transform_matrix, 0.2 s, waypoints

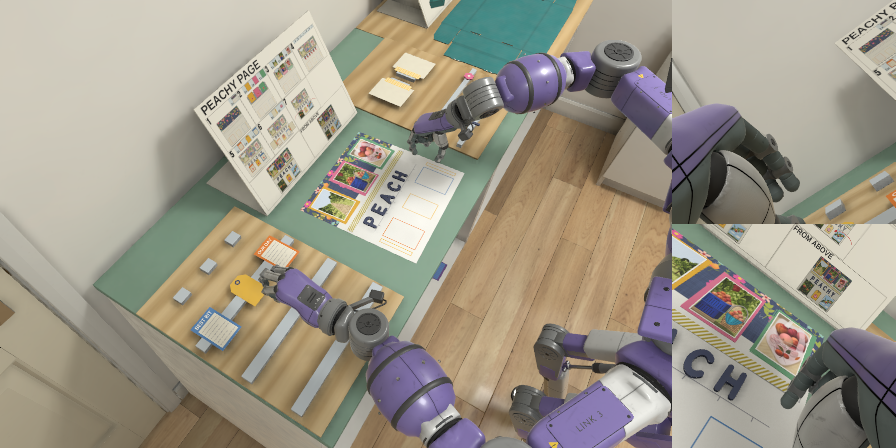R 615 -153 58, -8 0 -100, 100 4 -8, 29, tips 15 17 124, 15 77 126, 6 44 74, -10 40 66. L 695 357 104, 71 1 -70, -70 -1 -71, 20, tips 15 -30 125, 24 -65 125, 6 -65 125, -10 -40 66. Base. Camera 364 666 947, 30 -48 -82, -85 -53 0
right matrix: -0.044 0.996 -0.079 0.615 0.999 0.044 0.000 -0.153 0.004 -0.079 -0.997 0.058; gripper: 0.029; thumb: 0.015 0.017 0.124; index: 0.015 0.077 0.126; middle: 0.006 0.044 0.074; ring: -0.010 0.040 0.066
left matrix: 0.009 -0.705 0.709 0.695 -1.000 -0.007 0.007 0.357 0.000 -0.709 -0.705 0.104; gripper: 0.020; thumb: 0.015 -0.030 0.125; index: 0.024 -0.065 0.125; middle: 0.006 -0.065 0.125; ring: -0.010 -0.040 0.066
base: 0.000 0.000 0.000

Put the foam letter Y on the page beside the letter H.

right matrix: -0.035 0.997 -0.067 0.607 0.999 0.035 -0.002 -0.201 0.000 -0.067 -0.998 0.068; index: 0.015 0.077 0.125; ring: -0.010 0.040 0.065
left matrix: 0.010 -0.705 0.709 0.695 -1.000 -0.007 0.007 0.357 0.000 -0.709 -0.705 0.104; thumb: 0.015 -0.029 0.125
